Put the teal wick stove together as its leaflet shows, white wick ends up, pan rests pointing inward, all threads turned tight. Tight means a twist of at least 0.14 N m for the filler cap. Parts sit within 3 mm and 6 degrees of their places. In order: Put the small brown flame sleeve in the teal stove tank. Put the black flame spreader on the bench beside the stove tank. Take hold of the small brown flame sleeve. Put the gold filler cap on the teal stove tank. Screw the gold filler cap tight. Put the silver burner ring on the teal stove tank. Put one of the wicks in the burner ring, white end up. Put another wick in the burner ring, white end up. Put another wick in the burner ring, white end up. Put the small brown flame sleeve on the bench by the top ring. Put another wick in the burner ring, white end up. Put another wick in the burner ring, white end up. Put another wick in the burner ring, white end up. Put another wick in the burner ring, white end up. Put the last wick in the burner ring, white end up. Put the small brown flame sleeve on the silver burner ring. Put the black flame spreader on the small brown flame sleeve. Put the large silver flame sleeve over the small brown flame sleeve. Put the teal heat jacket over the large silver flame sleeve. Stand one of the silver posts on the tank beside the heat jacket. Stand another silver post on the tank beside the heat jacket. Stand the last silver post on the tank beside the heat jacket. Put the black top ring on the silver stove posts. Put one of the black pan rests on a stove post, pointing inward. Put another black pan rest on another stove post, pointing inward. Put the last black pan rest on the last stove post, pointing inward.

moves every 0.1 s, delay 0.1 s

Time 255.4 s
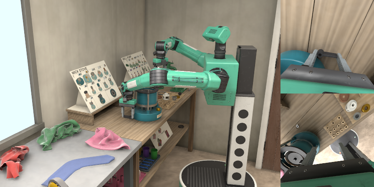C518 R537640785500600500581500558071e570592871 L479696723500600501406499534061e527608650

L505445500500505500500e507477496
L508446501499506500500e508477496
L512446501499509500500e508479496
L516446501500513500500e509479495
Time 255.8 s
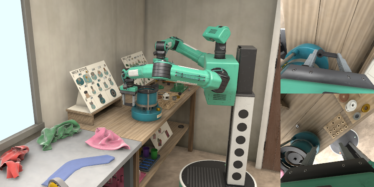C518 R537640785500600500581500558071e570592871 L481672723500600501409500540061e531597647

L521449501500518500500e510480494
L527453502500524499500e510482494
L533462502499529499500e510487491
L537471502499532500500e508492491
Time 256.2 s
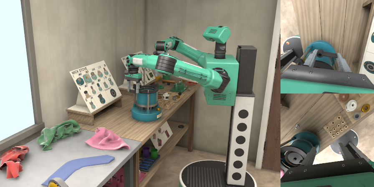C518 R537640785500600500581500558071e570592871 L490650724500600501423499564061e536588643

L539482502499534500500e507496490
L538491502500534499500e505500491
L537498502500532499500e503503492
L533501502500529500500e502504494
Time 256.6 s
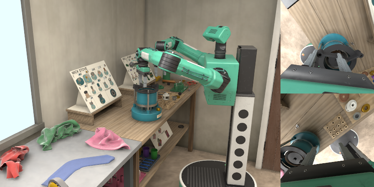C518 R537640785500600500581500558071e570592871 L506642725499600500463500593061e540585638

L520502501500517500500
L508500501500506499500
hold
hold
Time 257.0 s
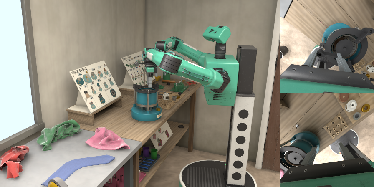C518 R537639785500600500581500558071e570592871 L515642725499600500491500600061e541586636

L499503501
L498506501
L498507501
L499506501
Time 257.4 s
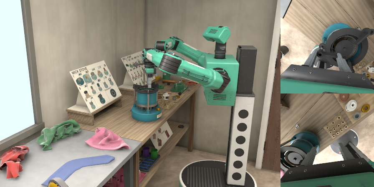C518 R537640785500600500581500558071e570592871 L514644725500600500491500600061e540587636

L500506500
L501506500
L501507500
L501508500
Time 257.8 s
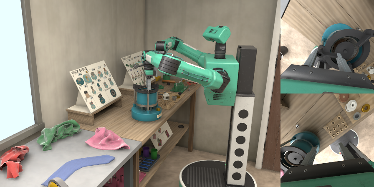C518 R537640785500600500581500558071e570592871 L513647726500600500491500600061e540588636

R501499500 L501508500
L501507500
hold
hold
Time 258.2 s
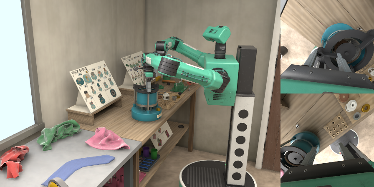C518 R537639785500600500581500558071e570592871 L513651726500600500490500600061e539590636

L501500500
hold
L501500500500500500511
hold
hold
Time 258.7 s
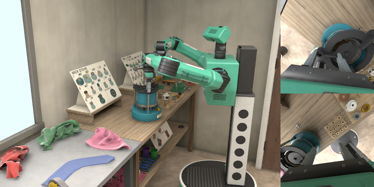C518 R537639785500600500581500558071e570592871 L513651726500600500490500600071e539590636

hold
L501497500
L502485499e503492501
L505472497e506487499
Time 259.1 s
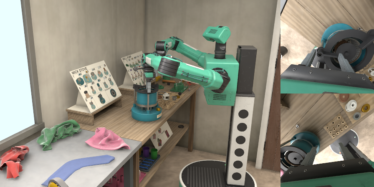C518 R537639785500600500581500558071e570592871 L513650725500600500490500600072e539590636

L512467493e509487494
L519469488e512490489
L528475480e517494480
L535481475e521497474
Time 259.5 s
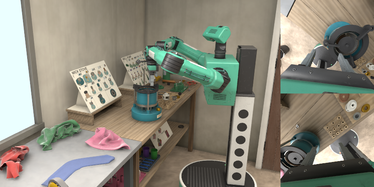C518 R537640785500600500581500558071e570592871 L519637722499600500491500600072e543585633

L540489472e523500471
L541496471e522506471
L537500474e520508473
L529503479e517508479
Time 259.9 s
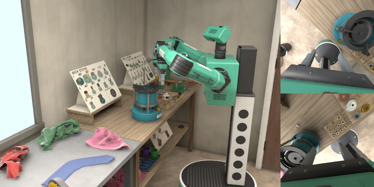C518 R537639785500600500581500558071e570592871 L536633709499600500491500600072e554585620

L518503489
L507501497
hold
hold
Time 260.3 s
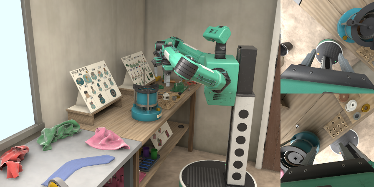C518 R537639785500600500581500558071e570592871 L542634705499600500491500600072e559587614

hold
hold
hold
hold
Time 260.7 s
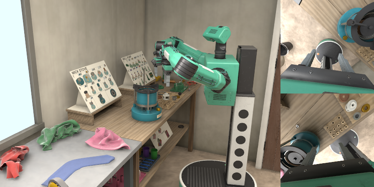C518 R537639785500600500581500558071e570592871 L542634705500600500491500600072e559587614

hold
hold
hold
hold
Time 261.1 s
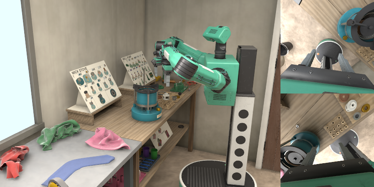C518 R537639785500600500581500558071e570592871 L542635705500600500491500600072e559587614

done
